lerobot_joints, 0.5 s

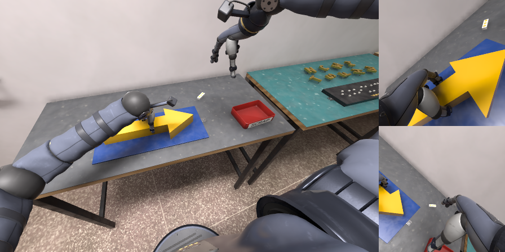R joints -14 124 26 111 101 -55 39, 512 -332 262, 0 0 -100, 100 0 0, 96, tips 15 -12 123, 24 105 124, 6 106 125, -10 40 66, -22 39 60. L joints 69 11 -73 94 35 -88 66, 564 -54 43, 0 0 -100, -99 15 0, 54, tips 15 -11 125, 24 -80 126, 6 -80 125, -10 -40 66, -21 -39 60. Torso joints 646. Camera 122 -32 496, 61 -27 -75, -41 -91 0
{"right_j1.pos": -14.1, "right_j2.pos": 124.0, "right_j3.pos": 25.6, "right_j4.pos": 110.5, "right_j5.pos": 101.4, "right_j6.pos": -55.3, "right_j7.pos": 38.9, "right_grip.pos": 100, "right_thumb_x.pos": 15.0, "right_thumb_y.pos": -12.3, "right_thumb_z.pos": 123.0, "right_index_x.pos": 23.7, "right_index_y.pos": 105.4, "right_index_z.pos": 124.3, "right_middle_x.pos": 6.1, "right_middle_y.pos": 106.3, "right_middle_z.pos": 125.3, "right_ring_x.pos": -9.9, "right_ring_y.pos": 40.3, "right_ring_z.pos": 66.2, "right_little_x.pos": -21.6, "right_little_y.pos": 38.8, "right_little_z.pos": 59.8, "left_j1.pos": 69.0, "left_j2.pos": 10.8, "left_j3.pos": -73.4, "left_j4.pos": 93.7, "left_j5.pos": 35.3, "left_j6.pos": -88.4, "left_j7.pos": 65.6, "left_grip.pos": 56, "left_thumb_x.pos": 15.1, "left_thumb_y.pos": -11.3, "left_thumb_z.pos": 124.5, "left_index_x.pos": 23.6, "left_index_y.pos": -80.2, "left_index_z.pos": 125.5, "left_middle_x.pos": 5.8, "left_middle_y.pos": -80.3, "left_middle_z.pos": 125.4, "left_ring_x.pos": -10.0, "left_ring_y.pos": -40.0, "left_ring_z.pos": 66.3, "left_little_x.pos": -21.4, "left_little_y.pos": -39.2, "left_little_z.pos": 59.5, "t1.pos": 646.5}

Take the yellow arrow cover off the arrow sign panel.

{"right_j1.pos": -14.1, "right_j2.pos": 124.0, "right_j3.pos": 25.6, "right_j4.pos": 110.5, "right_j5.pos": 101.4, "right_j6.pos": -55.3, "right_j7.pos": 38.9, "right_grip.pos": 100, "right_thumb_x.pos": 14.9, "right_thumb_y.pos": -12.0, "right_thumb_z.pos": 123.1, "right_index_x.pos": 23.8, "right_index_y.pos": 105.4, "right_index_z.pos": 124.3, "right_middle_x.pos": 5.4, "right_middle_y.pos": 106.3, "right_middle_z.pos": 125.3, "right_ring_x.pos": -10.1, "right_ring_y.pos": 40.0, "right_ring_z.pos": 66.2, "right_little_x.pos": -21.4, "right_little_y.pos": 38.7, "right_little_z.pos": 59.7, "left_j1.pos": 69.0, "left_j2.pos": 10.8, "left_j3.pos": -73.4, "left_j4.pos": 93.7, "left_j5.pos": 35.3, "left_j6.pos": -88.3, "left_j7.pos": 65.6, "left_grip.pos": 36, "left_thumb_x.pos": 19.1, "left_thumb_y.pos": -55.3, "left_thumb_z.pos": 111.6, "left_index_x.pos": 21.9, "left_index_y.pos": -59.3, "left_index_z.pos": 121.8, "left_middle_x.pos": 5.9, "left_middle_y.pos": -60.3, "left_middle_z.pos": 119.9, "left_ring_x.pos": -10.0, "left_ring_y.pos": -40.0, "left_ring_z.pos": 63.3, "left_little_x.pos": -20.4, "left_little_y.pos": -39.2, "left_little_z.pos": 56.4, "t1.pos": 646.5}
